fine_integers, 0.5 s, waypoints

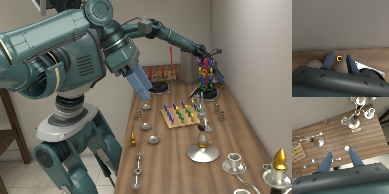R 433 -254 1183, 41 12 -90, 27 -96 -1, 52. L 489 672 856, 59 5 -80, 8 -100 0, 39. Base. Camera 684 -807 1439, -38 83 -41, 92 37 -10
43331,-25437,118282,-29737,-4121,-6696,5243,48907,67192,85602,-29584,-1214,-9771,3898,0,0,0

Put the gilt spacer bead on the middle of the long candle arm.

43358,-25408,118274,-29740,-4122,-6691,5243,48875,67022,81919,-29579,-1205,-9769,3898,0,1,0
